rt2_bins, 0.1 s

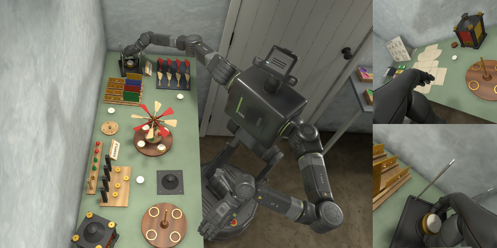R 92 -855 47, 0 0 -100, 73 -68 0, 43, tips 15 16 124, 24 74 125, 6 74 125, -10 43 56, -22 42 51. L 483 203 287, 0 0 -100, -100 0 0, 96, tips 15 12 123, 21 -106 124, 4 -106 125, -13 -107 122, -28 -104 102. Base. Camera 933 369 1521, -45 -37 -81, -74 67 10

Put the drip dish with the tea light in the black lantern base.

0 128 128 127 128 128 128 180 128 128 128 128 128 128 128 128 128 128 128 128 128 128 128 128 128 128 128 128 128 0 128 128 128 128 128 128 128 128 128 128 128 128 128 128 128 128 128 128
